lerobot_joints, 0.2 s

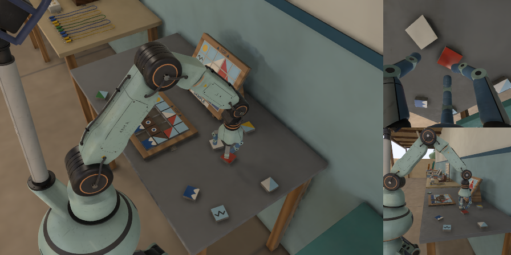R joints 26 29 103 5 42 66, 427 -217 59, -1 1 -100, -10 -100 0, 50, tips 0 -63 147, 15 9 147, -15 9 147. Torso joints 270. Base. Camera -298 -577 1074, 54 40 -74, 60 -80 1
{"j1.pos": 26.1, "j2.pos": 28.5, "j3.pos": 103.0, "j4.pos": 5.4, "j5.pos": 41.9, "j6.pos": 65.7, "grip.pos": 35, "thumb_x.pos": 0.0, "thumb_y.pos": -63.5, "thumb_z.pos": 146.7, "index_x.pos": 15.0, "index_y.pos": 9.0, "index_z.pos": 146.8, "middle_x.pos": -14.8, "middle_y.pos": 9.0, "middle_z.pos": 146.8, "t1.pos": 270.0, "forward.pos": 0.0, "left.pos": 0.0, "turn_left.pos": 0.0}

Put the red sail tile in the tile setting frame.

{"j1.pos": 28.1, "j2.pos": 31.4, "j3.pos": 99.9, "j4.pos": 5.4, "j5.pos": 42.0, "j6.pos": 62.4, "grip.pos": 35, "thumb_x.pos": 0.0, "thumb_y.pos": -64.0, "thumb_z.pos": 146.9, "index_x.pos": 14.8, "index_y.pos": 9.2, "index_z.pos": 146.8, "middle_x.pos": -14.7, "middle_y.pos": 8.9, "middle_z.pos": 146.9, "t1.pos": 270.0, "forward.pos": -0.1, "left.pos": 0.2, "turn_left.pos": 0.0}
